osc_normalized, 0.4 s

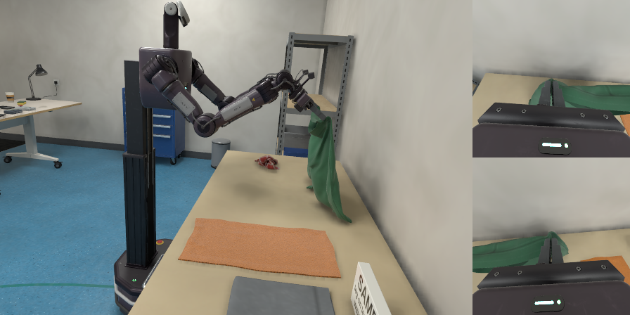R 761 -241 1214, 80 0 -60, 0 -100 0, 2. L 762 84 1214, 80 0 -60, 0 -100 0, 4. Base. Camera 585 -1554 1417, -11 95 -29, 99 14 6

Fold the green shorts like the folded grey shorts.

[0.221, 0.018, 0.258, -0.006, -0.134, 0.004, 1.00, 0.224, 0.021, 0.261, -0.002, -0.117, 0.000, 0.89, 0.000, 0.000, 0.000]
